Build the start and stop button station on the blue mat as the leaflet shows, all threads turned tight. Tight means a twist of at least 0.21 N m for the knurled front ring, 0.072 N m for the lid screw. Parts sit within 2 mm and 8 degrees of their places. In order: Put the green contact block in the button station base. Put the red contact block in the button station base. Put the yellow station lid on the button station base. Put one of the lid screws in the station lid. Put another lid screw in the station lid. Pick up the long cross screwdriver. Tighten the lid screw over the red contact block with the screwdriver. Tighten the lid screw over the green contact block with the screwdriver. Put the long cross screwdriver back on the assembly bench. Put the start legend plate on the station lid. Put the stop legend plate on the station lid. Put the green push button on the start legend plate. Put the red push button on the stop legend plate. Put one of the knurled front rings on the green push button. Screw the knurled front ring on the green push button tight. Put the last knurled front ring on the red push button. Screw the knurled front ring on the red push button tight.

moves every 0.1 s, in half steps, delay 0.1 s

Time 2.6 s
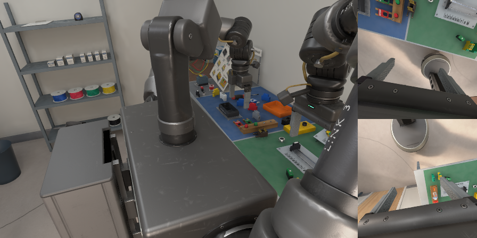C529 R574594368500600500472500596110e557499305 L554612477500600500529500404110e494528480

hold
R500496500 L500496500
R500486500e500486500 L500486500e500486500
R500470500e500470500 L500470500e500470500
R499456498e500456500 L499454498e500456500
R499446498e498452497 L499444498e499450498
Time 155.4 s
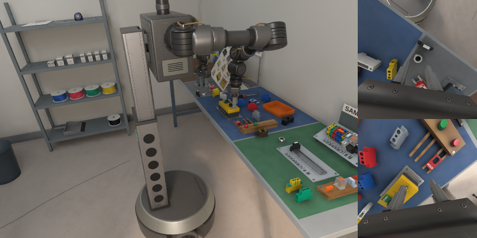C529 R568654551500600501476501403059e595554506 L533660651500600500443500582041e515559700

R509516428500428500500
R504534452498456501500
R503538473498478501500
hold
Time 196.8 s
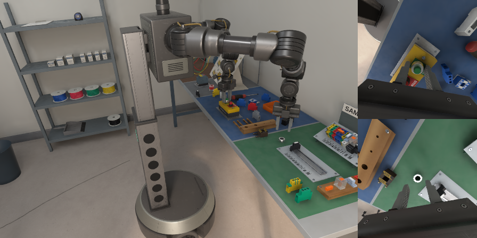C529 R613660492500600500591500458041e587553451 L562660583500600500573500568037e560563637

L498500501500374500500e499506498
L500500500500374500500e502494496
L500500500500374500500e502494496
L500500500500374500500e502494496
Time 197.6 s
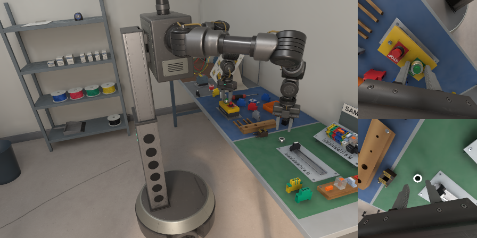C529 R613660492500600500591500458041e587553451 L562660583500600500422500562037e559565638

Re498506497 L498500501501372502500e500500497
L500500500500374500500e500502500
L500500500500374500500e502494499
L500500500500400500463e502492499
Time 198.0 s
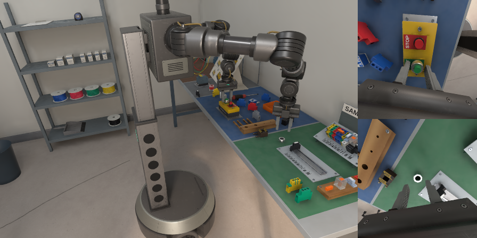C529 R612660492500600500591500458041e587554450 L562660583500600501402500480037e559565637

L500498500500446500500
hold
L498500501500498500500
hold
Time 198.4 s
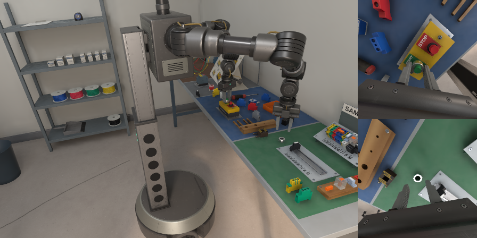C529 R612660492500600500591500458041e587554450 L562660583500600501421500439029e560564637

hold
L500500500500526500500
L500500500500572500500
L500500500500610500500e506474488
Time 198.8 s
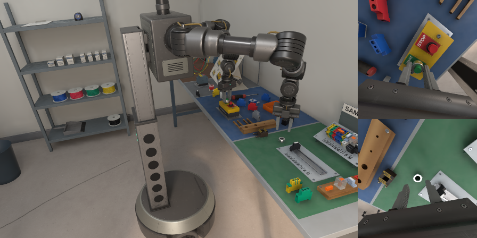C529 R612660492500600500591500458041e587554450 L562660583500600501415500448029e560563637

L498500501500624500500
L498500501500626500500
L497500500500626500500e505472484
L497500500500628500500
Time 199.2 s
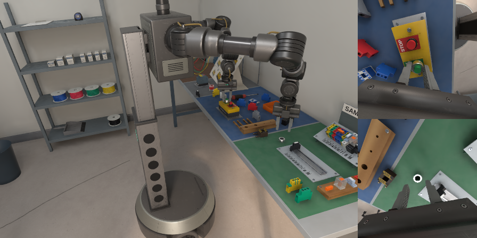C529 R613660492500600500591500458041e587554450 L562660583500600500404500528029e561559635

L497500500500628500500
L497500500500626500500
Re500500500 L497500500500628500500e505470479
Re500498500 L496500501500626500500e502484489
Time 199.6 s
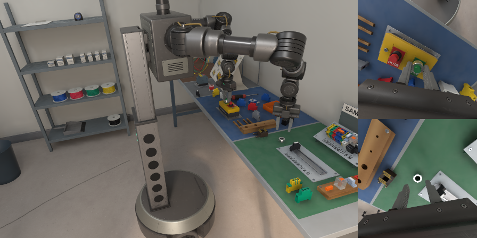C529 R613660492500600500591500458041e587554450 L562660583501600500459500591029e562554632

L496500501500628500500
Re500500500 L497500502500626500500e500502503
Re499502498 L497500502500628500500e500504503
Re499500498 L497500502500626500500e499508506
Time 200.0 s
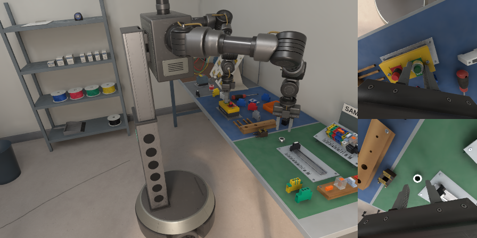C529 R613660492500600500591500458041e587554450 L562660583501600500543500590029e562551630

Re500500500 L497500502500626500500e500504503
L497500502500628500500
Re500502500 L497500502500626500500e500502503
L498500504500626500500
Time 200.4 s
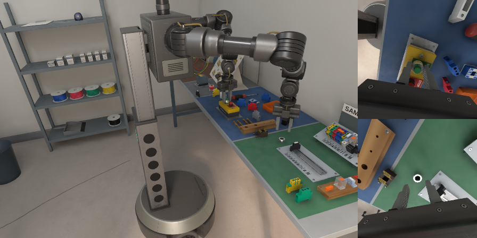C529 R613660492500600500591500458041e587554450 L562660583500600499596500526029e562551630

Re500502500 L498500504500628500500e499508506
L498500504500628500500
L498500504500626500500
L500500503500626500500
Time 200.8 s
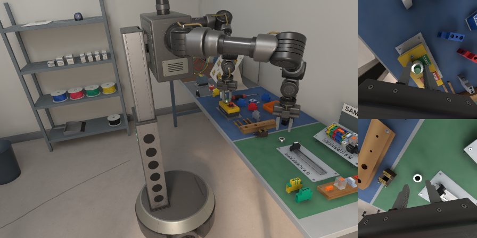C529 R613660492500600500591500458041e586554450 L562660583499600499583500444029e562551630

L500500503500626500500
L500500503500602500500
L500500503500556500500
L500500503500518500500
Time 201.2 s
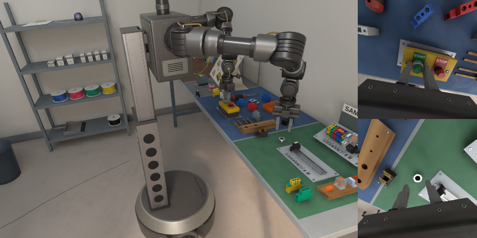C529 R612660492500600500591500458041e586554450 L562660583499600500522500402029e562547626

hold
hold
L500500503500498500510
L500500503500498500508
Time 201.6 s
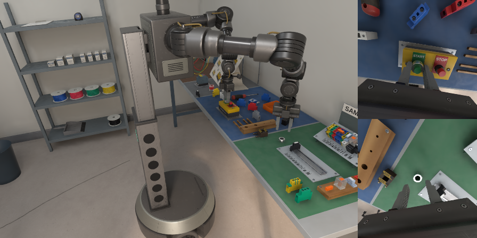C529 R613660492500600500591500458041e586554450 L562660583499600500518500402029e562546626

hold
hold
L500500497499492498500
L500500497500452500500
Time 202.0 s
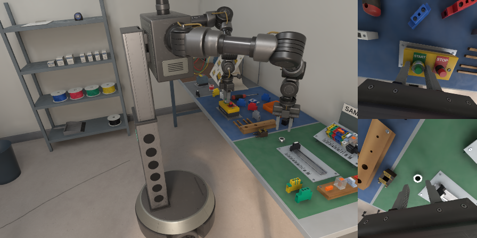C529 R613660492500600500591500458041e586554450 L562660583499600500519500402037e562546626

L500500500500408500500
L500500503500380500500
L498500501500374500500
L500500500500374500500
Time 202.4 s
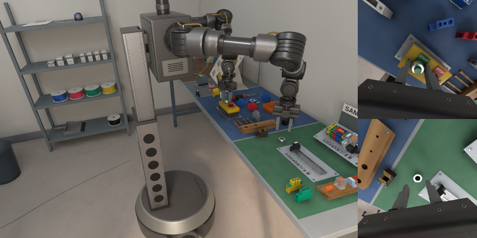C529 R613660492500600500591500458041e586554450 L562660583500600499573500431037e562550629

L500500500500374500500
L500500500500374500500e496524518
L500500500502374499500
L498500501502374499500
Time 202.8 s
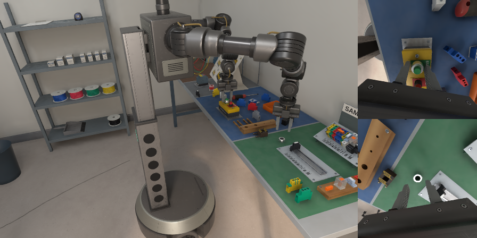C529 R613660492500600500591500458041e586554450 L562660583500600499599500510037e561556634

L499500498500374500500
L500500500500374500500
L500500500500372500500e496520508
L500500500500374500500
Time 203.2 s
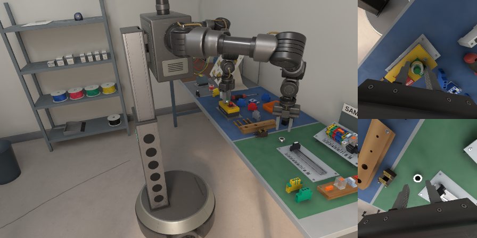C529 R612660492500600500591500458041e586554450 L562660583500600500557500582037e560561636

L500500500500374500500
L500500500500376500500e496516505
L498500501500374500500e500500497
L500498500500374500500
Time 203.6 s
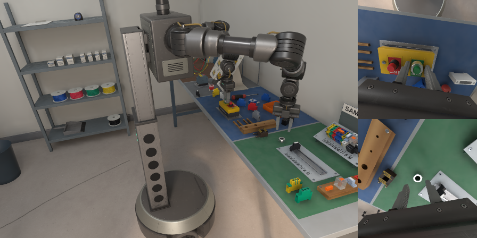C529 R613660492500600500591500458041e586554450 L562660583500600500475500597037e559565638

L500500500500374500500e502494496
L500500500500374500500
L500500500500374500500e500500497
L498500501501374502500e500498497
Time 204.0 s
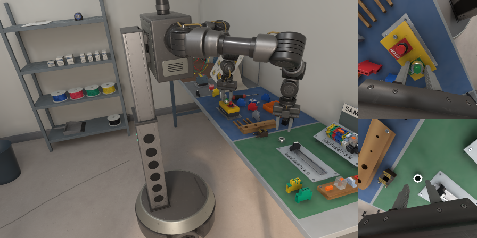C529 R613660492500600500591500458041e586554450 L562660583500600500410500544037e559565637

L500500500500374500500
L500500500500374500500e502494499
L498500501500382500463
L500498500500420500500e502494496
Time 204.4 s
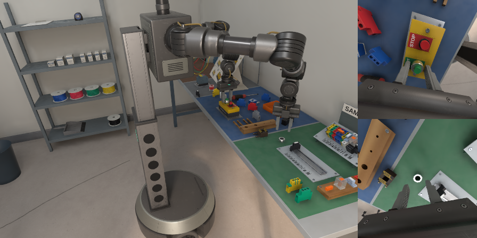C529 R612660492500600500591500458041e586554450 L562661583500600500408500462037e559565637

hold
L500500500500494500500
L500500500500508500500
L500500500500548500500
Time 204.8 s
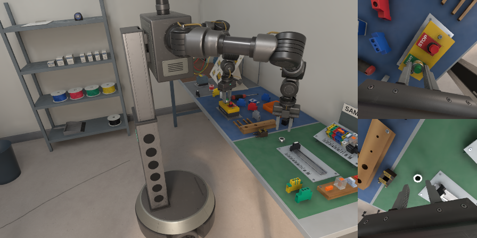C529 R612660492500600500591500458041e586554450 L562660583500600501420500440029e559565637

L500500500500592500500
L500500500500618500500e506474488
L499500498500626500500
L499500498500628500500
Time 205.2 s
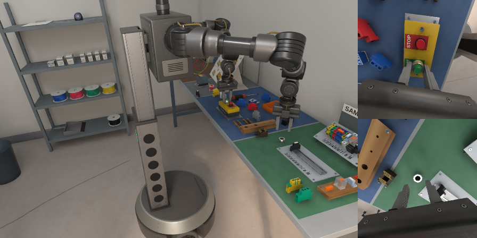C529 R613660492500600500591500458041e586554450 L562660583500600500400500497029e560562636

L497500500500626500500e506472481
L497500500500628500500
L497500500500628500500
L497500500500626500500
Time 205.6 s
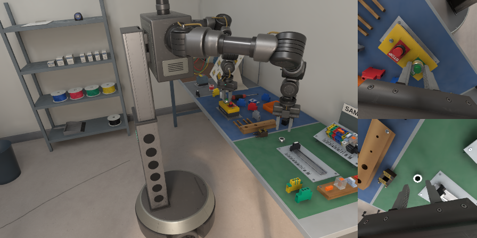C529 R613660492500600500591500458041e586554450 L562661583501600500433500574029e561556633

Re500502500 L496500501500626500500e505472479
Re500500500 L496500501500626500500e502484489
Re500502500 L496500501500628500500e502492496
Re500500500 L496500501500626500500e500500503
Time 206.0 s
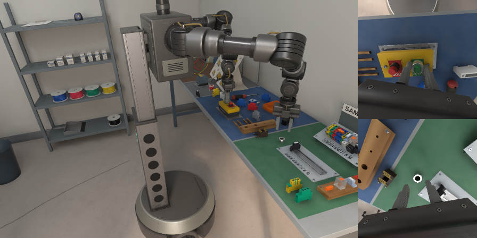C529 R613660492500600500591500458041e586554450 L562661583501600500513500599029e562551630

Re499500498 L497500502500626500500e500502503
L497500502500628500500
Re499502498 L497500502500628500500e500502503
L497500502500628500500
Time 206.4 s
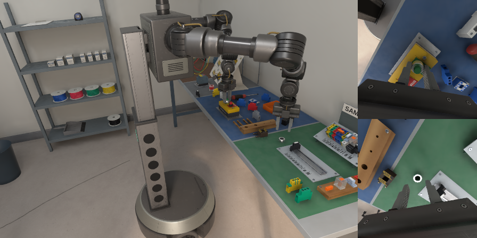C529 R612660492500600500591500458041e586554450 L562661583500600499583500555029e562551630

Re500502500 L498500501500628500500e499508506
L499500498500630500500
Re500502500 L497500500500630500500e500506503
L497500500500630500500
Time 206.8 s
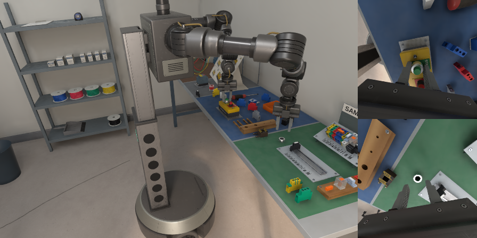C529 R613660492500600500591500458041e586555450 L562661583500600499596500474030e562551631

L497500500500630500500
L498500501500632500500
L498498501500622500500
L498498501500582500500
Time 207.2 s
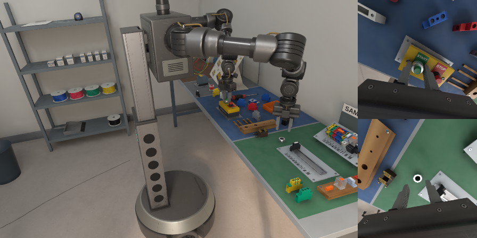C529 R613660492500600500591500458041e586555450 L562661583499600500542500409029e562549628

L498498501500536500500
hold
hold
L500498503500504500510
L500498503500504500509
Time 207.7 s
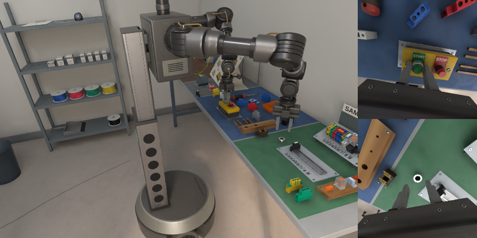C529 R613660492500600500591500458041e586555450 L562661583499600500519500402029e562547626

hold
hold
R500504500 L500494500500500500540
R500524500 L500466503500500500540
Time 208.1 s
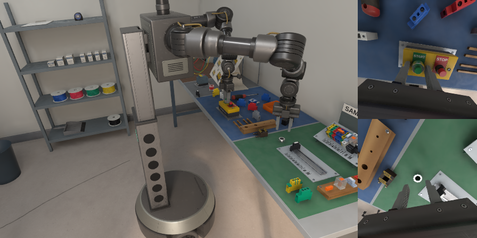C529 R613660492500600500591500458041e586555450 L562661583499600500518500402038e562547627

R500548497e505524514 L495438514500496500540
R499562498 L484438552500482500531
R500560500 L471456591500468500500
R498546501 L461474619500458500500e470482624
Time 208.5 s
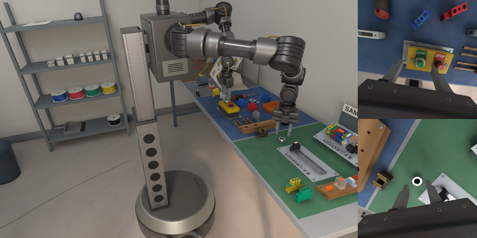C529 R613668491500600500591500458041e587559452 L560651587499600500522500402077e561539632

R500530503 L460480624500458500500e458504638
R500514503 L457482624500458500500e443518649
L459482623500458500500e430516644
L459482620500458500500e416514639
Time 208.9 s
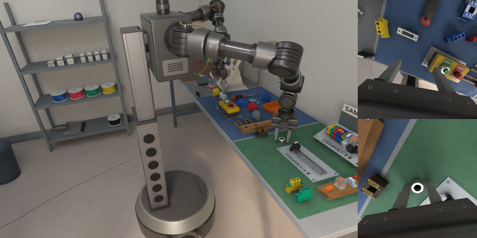C529 R613675492499600500591500458041e587564454 L553647611500600499549500413080e553538658

L459482623503456500500e406510632
L459482623503458500500
R500500500 L460482621501458502500e381510615
L462482620500458500500e371504605
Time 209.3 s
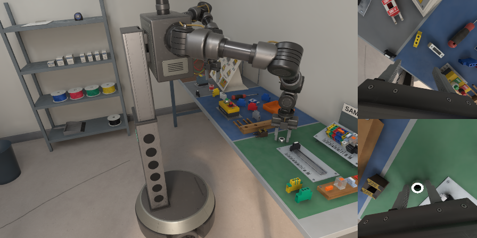C529 R613675492500600500591500458041e587563454 L545643635500600500572500430080e535540684

L462484613500460500500e376502584
L475490573502474499500
L488496531
L500498503
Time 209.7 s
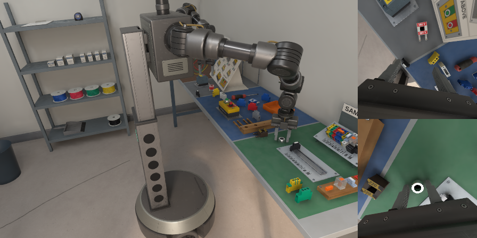C529 R612675492500600500591500458041e587564454 L538640656500600500587499451080e512541702

hold
hold
hold
hold
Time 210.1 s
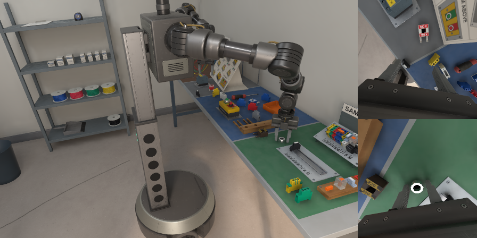C529 R613675491500600500591500458041e587564454 L538640656500600500587500451080e511540702

R497498502
hold
hold
L501500502
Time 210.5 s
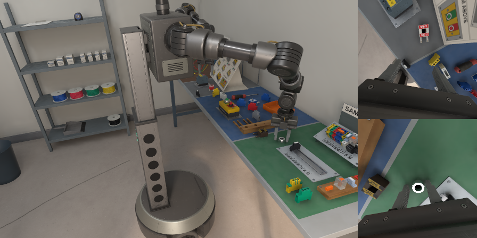C529 R612675492500600500591500458041e587563454 L538640656500600500587500451080e511540702

hold
hold
R500500500500500500460
L499500498
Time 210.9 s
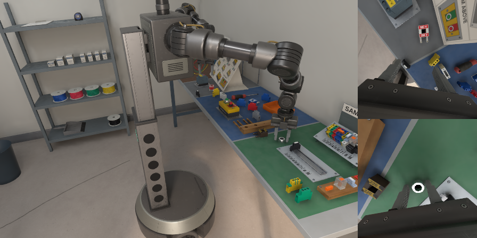C529 R612675492500600500591500458041e587563454 L538640656500600500587500451080e511540702

hold
hold
hold
hold
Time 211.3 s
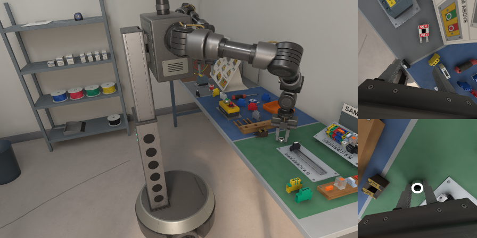C529 R612675492500600500591500458029e587563454 L538640656500600500587500451080e511540702

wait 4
R500500497
hold
hold
hold
R500464500
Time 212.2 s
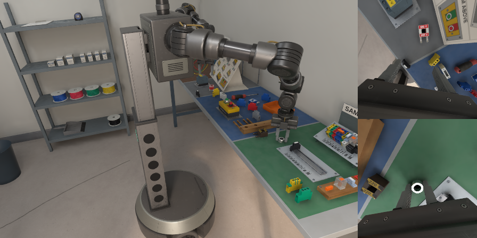C529 R612675491500600500591500458029e587563454 L538640656500600500587500451080e511540702

R500428500
R500402503
R495406506500496500500
R485418526500482500500
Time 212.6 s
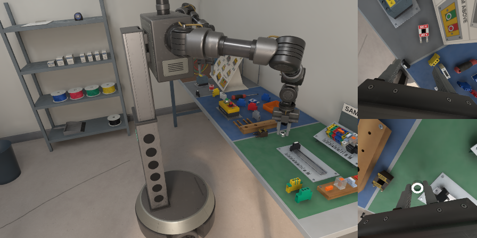C529 R612663491500600500591500458029e586556450 L538640656500600500587500451080e511540702

R471432549498462501500
R454458579498438501500
R441478598498420501500e530478567
R432494610501412502500e533488588
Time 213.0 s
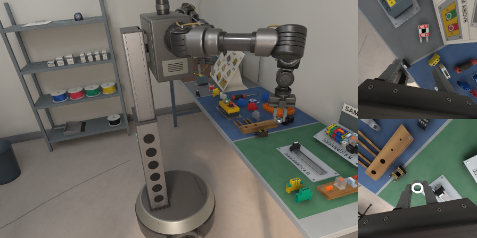C529 R607650500501600500598499480029e588548453 L538640656500600500587500451080e511540702

R432496613501410502500
R430498614501410502500
R432496613500408500500
R432496613500410500500
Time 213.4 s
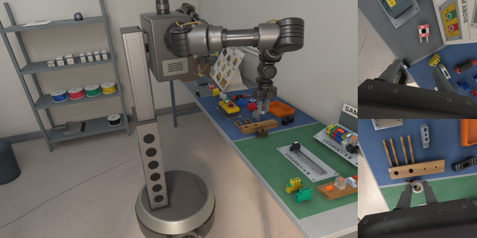C529 R594649522500600500592500540029e594546471 L538640656500600500587500451080e511540702

R432496613501410502500
R430496614501410502500e500496632
R432496613500410500500e493492632
R432496613500410500500e483494635
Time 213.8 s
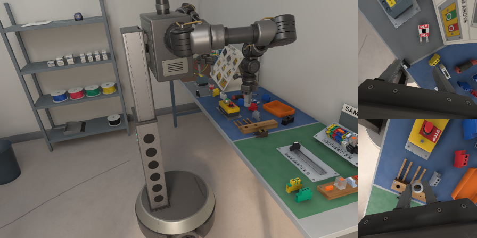C529 R580648545500600500551500586029e596546496 L538640656500600500587500451080e511540702

R434498609500414500500e475494628
R447514586501430502500
R464528562501450502500
R481528531501474502500
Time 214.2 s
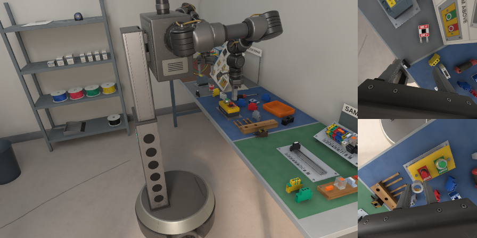C529 R568648565500600499495501600029e592545521 L538640656501600500587500451080e512540702

hold
R500502500502500499500
R500498497
hold
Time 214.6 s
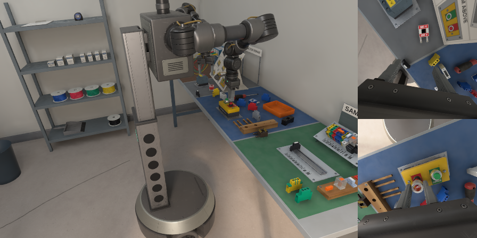C529 R565652570499600500484500599029e590548526 L538640656500600500587500451080e512540702

hold
R500500500
R500504500
R500518500
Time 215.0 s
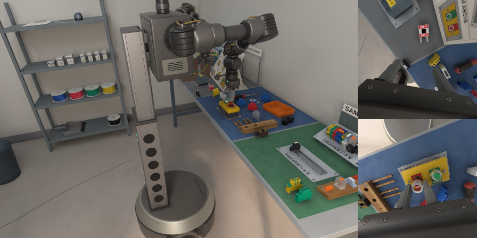C529 R565652569500600500484500599029e591548525 L538640656500600500587500451080e511540702

R498532501
R497534500
R500526500
R500514500
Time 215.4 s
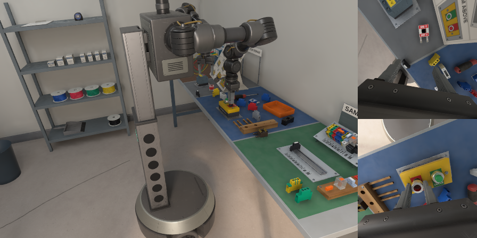C529 R565657570500600500484500599029e590552526 L538640656500600500587500451080e511540702

hold
hold
hold
R500504500
R500508500498508501500
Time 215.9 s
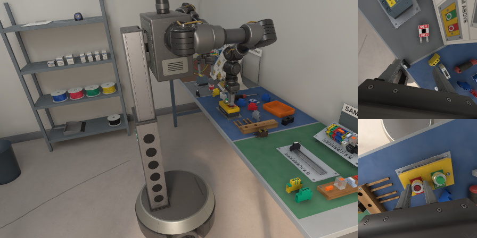C529 R565658570500600500484500599029e590554526 L538640656500600500587500451080e511540702

R500508500498548501500
R498504501500594500500
R498504501500622500500
R500504500500628500500
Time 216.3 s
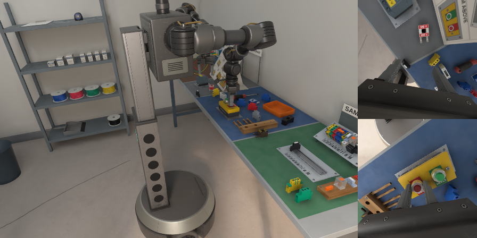C529 R565659570500600500514500599029e590556525 L538640656501600500587500451080e511540702

R500504500500630500500
R500504500500632500500
R500504500500630500500
R500504500500628500500e502520489
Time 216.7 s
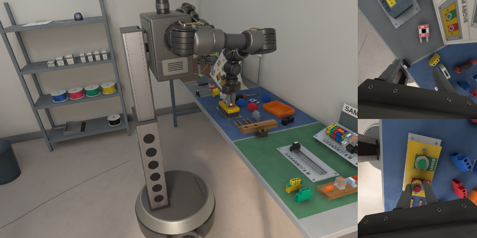C529 R565659570500600500585500553029e591562522 L538640656500600500587500451080e511540702

R500504500500630500500e502500499
R500504500500630500500
R500504500500630500500e498502504
R499504498500630500500e498502504
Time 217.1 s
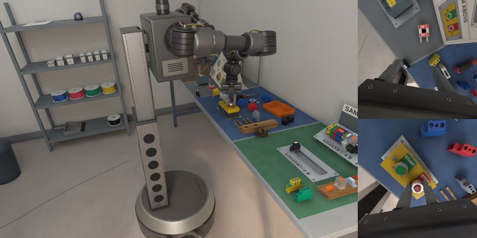C529 R566659570500600500595500469029e591564521 L538640656501600500587500451080e511540702

R499504498500630500500
R499504498500630500500e500498503
R499504498500630500500
R497504500500630500500e498502504
